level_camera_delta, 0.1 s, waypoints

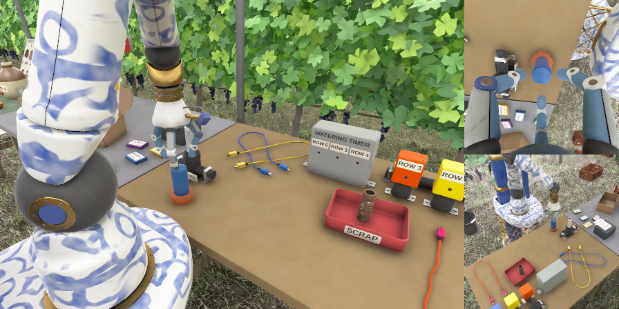R -142 331 594, 0 100 0, -84 0 -54, 58, tips 0 -37 146, 32 19 147, -32 18 146. Base. Camera 462, -1 48 88, 100 2 0

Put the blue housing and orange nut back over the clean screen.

R500560500500500500499t500500500i500500500m501500500 B500500500
